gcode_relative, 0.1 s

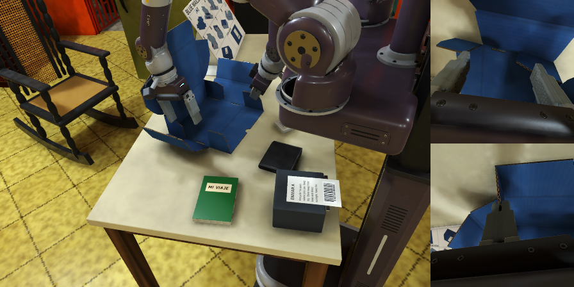R 321 -100 72, 46 -19 -87, 1 98 -21, 2. L 441 129 99, -26 0 -96, 96 -3 -26, 94. Base. Camera -72 679 634, 45 -60 -66, -85 -52 -11

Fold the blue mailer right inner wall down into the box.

T1 G91 G1 X1.6 Y0.0 Z1.8 A0.3 B1.7 C-0.3 S0.0
T2 G91 G1 X0.0 Y0.0 Z0.0 A0.0 B0.0 C0.0 S94.0
